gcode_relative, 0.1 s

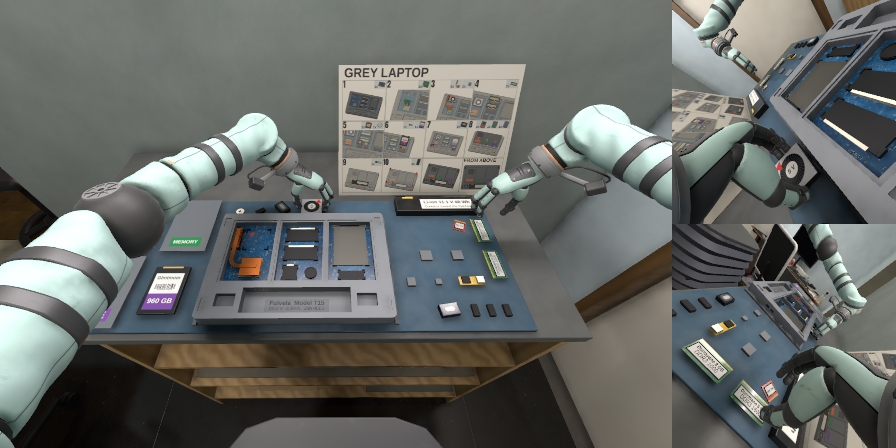R 546 -332 81, 0 1 -100, -1 100 1, 39, tips 13 13 105, 20 65 105, 6 65 105. L 611 54 32, 0 0 -100, 2 100 0, 45, tips 13 -8 104, 20 -66 105, 5 -66 105. Base. Head 0 43. Camera 141 -2 527, 64 0 -77, 0 -100 0

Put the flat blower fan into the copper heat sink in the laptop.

T1 G91 G1 X0.0 Y0.0 Z0.0 A0.0 B0.0 C0.0 S38.7
T2 G91 G1 X-2.7 Y3.2 Z12.3 A0.1 B0.1 C3.3 S30.3
